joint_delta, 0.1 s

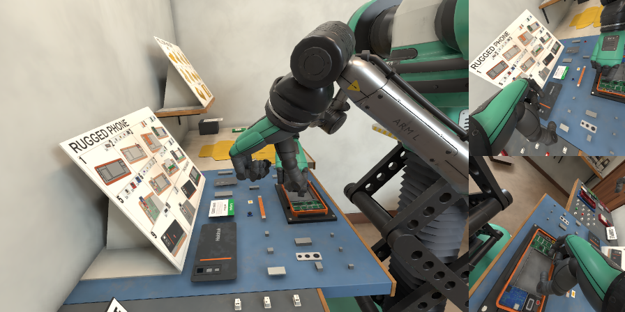R joints 18 30 -41 122 50 -85 -33, 308 -25 35, -1 -12 -99, 3 99 -12, 19, tips 17 23 107, 17 71 108, 6 43 74, -10 40 66, -22 39 59. L joints 14 29 4 126 59 -99 -11, 405 199 167, -11 -11 -99, -75 66 1, 36, tips 15 -12 112, 15 -82 113, 6 -44 74, -10 -40 66, -22 -39 59. Torso joints 286. Base. Camera 450 574 349, 3 -95 -32, -100 0 -8

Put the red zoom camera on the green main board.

R489542571485552513500491t501506500i501494499m500500499r500500500l500500500 L500500499499499500500500t500500500m500500500r500500500l500500500 B500500500
